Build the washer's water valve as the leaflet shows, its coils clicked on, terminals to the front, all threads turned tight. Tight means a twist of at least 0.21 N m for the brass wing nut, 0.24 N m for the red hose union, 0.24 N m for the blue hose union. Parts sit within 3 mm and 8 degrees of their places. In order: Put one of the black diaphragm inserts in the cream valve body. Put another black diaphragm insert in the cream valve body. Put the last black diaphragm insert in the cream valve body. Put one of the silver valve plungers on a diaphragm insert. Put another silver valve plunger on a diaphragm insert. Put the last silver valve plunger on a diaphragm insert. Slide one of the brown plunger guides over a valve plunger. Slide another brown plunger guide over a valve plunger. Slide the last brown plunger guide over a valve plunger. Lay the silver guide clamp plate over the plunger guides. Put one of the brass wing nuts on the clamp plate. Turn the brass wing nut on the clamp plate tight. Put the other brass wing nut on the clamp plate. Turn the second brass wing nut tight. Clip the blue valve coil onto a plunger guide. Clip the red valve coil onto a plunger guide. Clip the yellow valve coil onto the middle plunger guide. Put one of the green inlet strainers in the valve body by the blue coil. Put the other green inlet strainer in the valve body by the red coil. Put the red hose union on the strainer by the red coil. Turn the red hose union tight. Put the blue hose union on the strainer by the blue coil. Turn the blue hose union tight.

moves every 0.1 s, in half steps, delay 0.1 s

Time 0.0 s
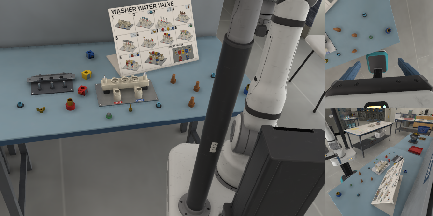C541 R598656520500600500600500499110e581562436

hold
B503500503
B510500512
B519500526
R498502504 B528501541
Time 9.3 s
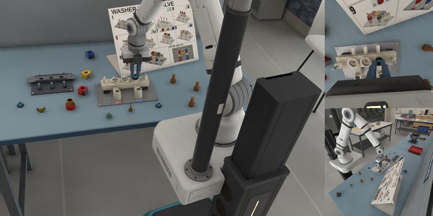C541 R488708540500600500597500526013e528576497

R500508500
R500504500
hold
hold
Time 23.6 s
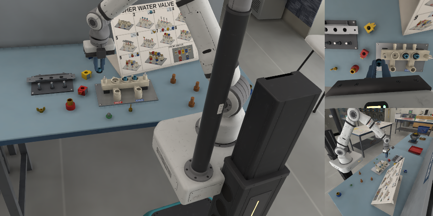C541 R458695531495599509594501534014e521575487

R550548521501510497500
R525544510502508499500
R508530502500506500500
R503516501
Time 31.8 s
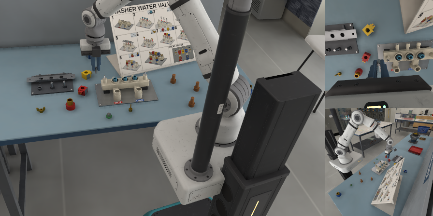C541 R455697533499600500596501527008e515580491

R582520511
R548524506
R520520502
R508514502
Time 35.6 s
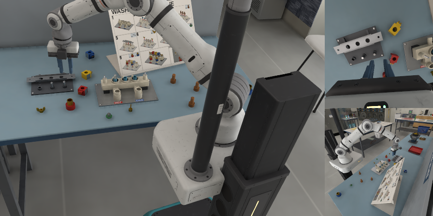C541 R416702530501600500600499504026e493600492

R431540495500518500500
R463532497501514502500
R486520499
R496510500501504502500
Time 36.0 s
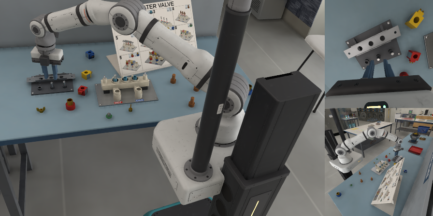C541 R403710529501600500600499493026e482617493

R500506500
R500502500
hold
hold
hold
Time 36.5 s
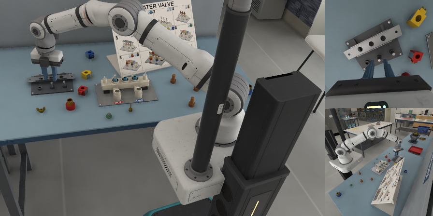C541 R402711529500600500600500492026e482618493

R502510499
R502522499
R502530499
R500530500
R500522500
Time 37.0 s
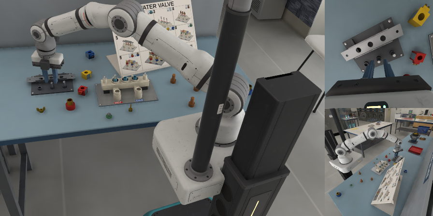C541 R403714529500600500600500492026e481620493

R500514500
hold
hold
R502498499498500501474
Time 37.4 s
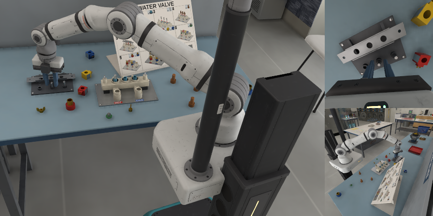C541 R403718529500600500600500492026e480621493

hold
hold
hold
hold
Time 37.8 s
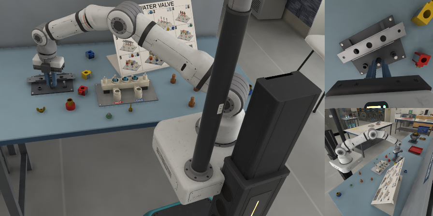C541 R403718529500600499600500492009e481621494

hold
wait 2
R500484500
R503468501
R518452503
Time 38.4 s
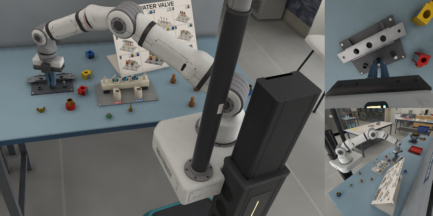C541 R403717529500600499600500492008e481621493

R541444505500496500500
R576440510500494500500
R608444511502490499500
R630452514502488499500
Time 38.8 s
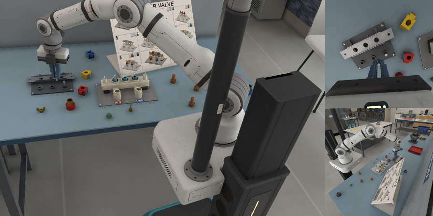C541 R411706530499600500600501494008e488608493

R636460515499484498500
R639468516499484498500
R639476516499482498500
R640484515501482497500
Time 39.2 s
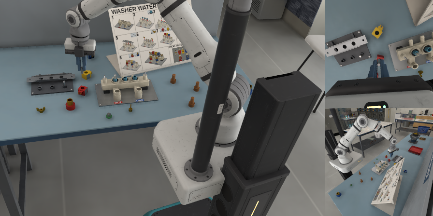C541 R438698533499600500600501504008e505588492

R639492516501482497500
R629506515499484498500
R613516513500484500500
R581526509502486499500
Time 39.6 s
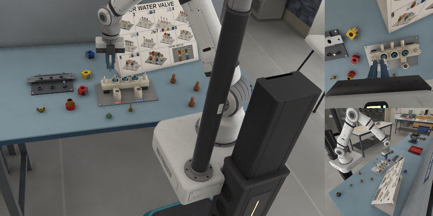C541 R466696536499600500599501517008e521576491

R548528506501488497500
R518522503499492498500
R507514503500494500500
R503506501
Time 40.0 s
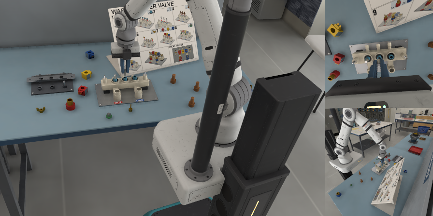C541 R478701537500600500597500525008e525575493

hold
hold
hold
R499500498
hold
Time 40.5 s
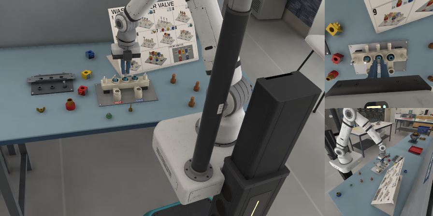C541 R478702537500600500596500526008e525575493

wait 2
R500502500
R500506500
R500510500
R500512500
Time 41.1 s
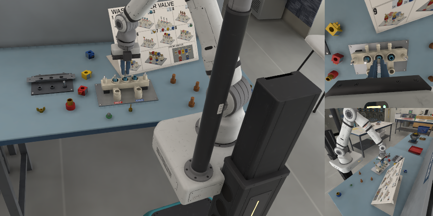C541 R478703537500600500596500526008e525576494

R500514500
R500516500
R502514499
hold
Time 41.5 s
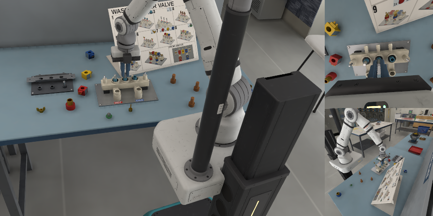C541 R478706537500600500596500526008e523577495

R500502500
hold
hold
R500502500500500500511
hold
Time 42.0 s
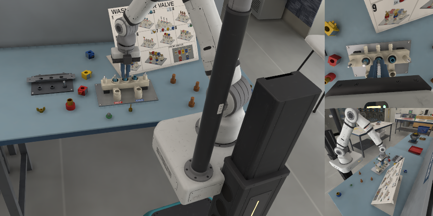C541 R478707537500600500596500526008e523577495

hold
hold
R500496500
R500490500
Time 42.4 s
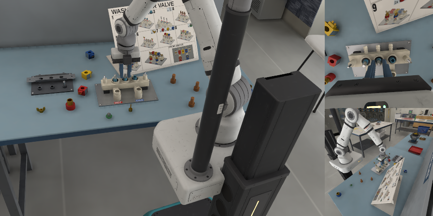C541 R478707537500600500596500526019e523577495

R500484500
R500476500
R492468498
R477460497
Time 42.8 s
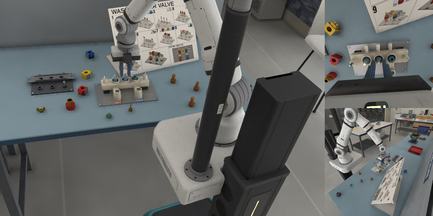C541 R478703537500600500596500526019e525575493

R446464496500500500507
R404476493
R374492490
R359506488
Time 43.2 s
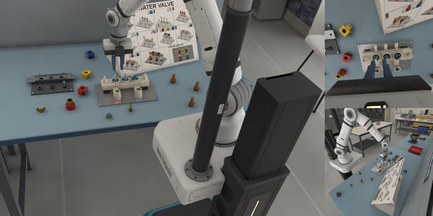C541 R463697536500600500596500526026e518579492

R359518488
R357526489
R362534488
R373542488
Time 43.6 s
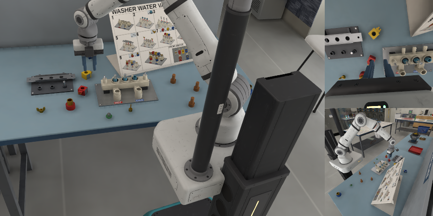C541 R438700534500600500596500526026e504589493

R398542490
R431536495
R464528499
R486518499
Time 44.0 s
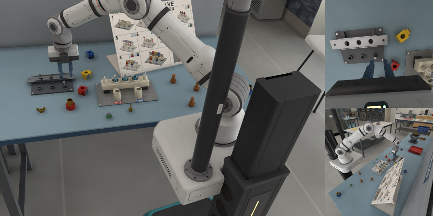C541 R417708532501600500596499526026e490605494

R495510499
R497504499
R500502500
hold
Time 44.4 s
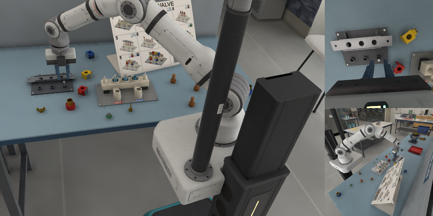C541 R415711532500600500596500526026e488608494

hold
hold
R500510500
R500520500
R502530499
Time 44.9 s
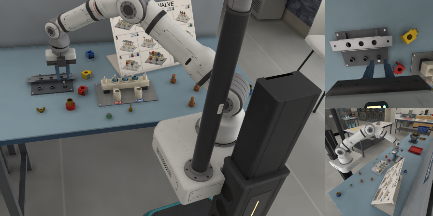C541 R415712532500600500596500526026e488608495

R502530499
R500524500
R500514500
hold
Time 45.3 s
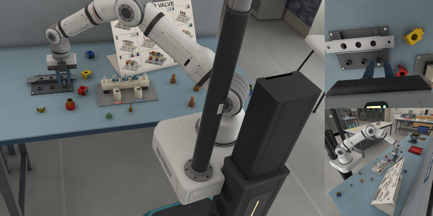C541 R415717532500600500596500526026e487611495

hold
R500498500500500500474
hold
hold
hold
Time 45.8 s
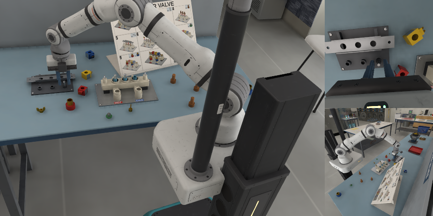C541 R415718532500600500596500526021e487611495

hold
hold
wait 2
R500484500
R502468499
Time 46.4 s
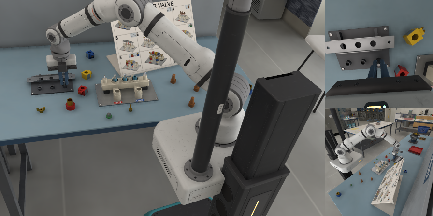C541 R415718532500600500596500526008e487611495

R517450501
R540444504
R575438508
R606440513
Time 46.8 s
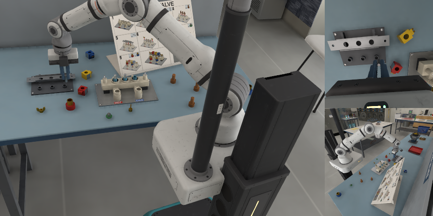C541 R418709532500600500596500526008e491604494

R626446514
R633454515
R638466514
R639472516
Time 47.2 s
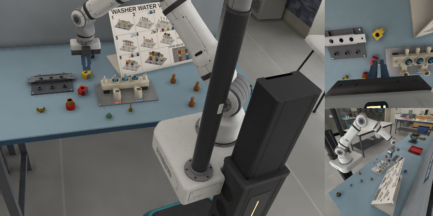C541 R442698535499600500596501526008e508586493

R639482516
R638492514
R629510512
R613524513
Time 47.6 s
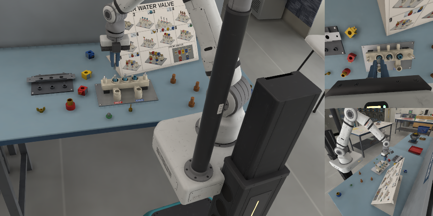C541 R474694538499600500596501526008e528573491

R576534510
R541534505
R515526502
R504516502
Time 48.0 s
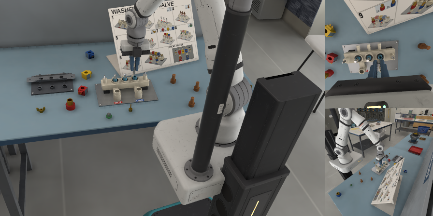C541 R487700540500600500596501526008e531573493

hold
R500502500
hold
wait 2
R500504500
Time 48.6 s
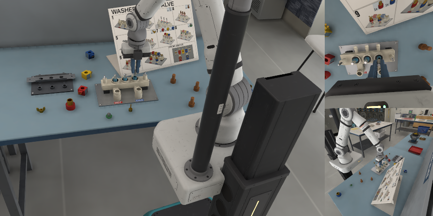C541 R488702540500600500596500526008e530573494

R500506500
R500510500
R500512500
R500516500
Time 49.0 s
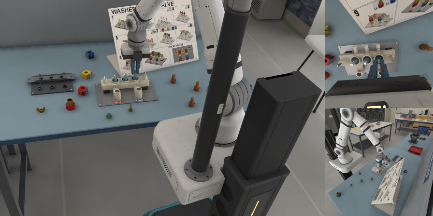C541 R488704540500600500596500526008e529574495

R500518500
R502514499
hold
R500502500
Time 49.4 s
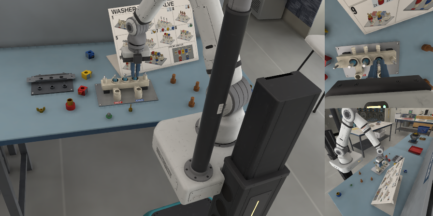C541 R488707540500600500596500526008e528575497

hold
hold
R500502500500500500511
hold
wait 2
